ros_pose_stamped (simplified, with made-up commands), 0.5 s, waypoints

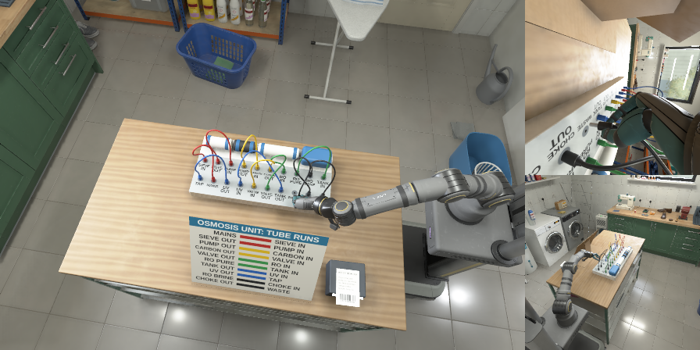R 691 96 102, 17 -67 -72, 97 23 2, 1, tips 11 30 104, 13 50 105, 5 37 53. Base. Camera 769 577 1191, 6 -45 -89, -99 -16 2
pose: {position: {x: 0.6906, y: 0.0965, z: 0.1019}, orientation: {x: 0.579, y: 0.726, z: -0.222, w: 0.297}}
gripper: {position: 0.0010}
thumb: {thumb_x: 0.0114, thumb_y: 0.0301, thumb_z: 0.1038}
index: {index_x: 0.0132, index_y: 0.0500, index_z: 0.1050}
middle: {middle_x: 0.0054, middle_y: 0.0375, middle_z: 0.0531}
base: {forward: 0.0000, left: 0.0000, turn_left: 0.000}

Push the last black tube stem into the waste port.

pose: {position: {x: 0.7047, y: 0.0641, z: 0.0913}, orientation: {x: 0.566, y: 0.724, z: -0.242, w: 0.311}}
gripper: {position: 0.0000}
thumb: {thumb_x: 0.0137, thumb_y: 0.0510, thumb_z: 0.0948}
index: {index_x: 0.0166, index_y: 0.0292, index_z: 0.0961}
middle: {middle_x: 0.0053, middle_y: 0.0375, middle_z: 0.0531}
base: {forward: 0.0000, left: 0.0002, turn_left: 0.000}
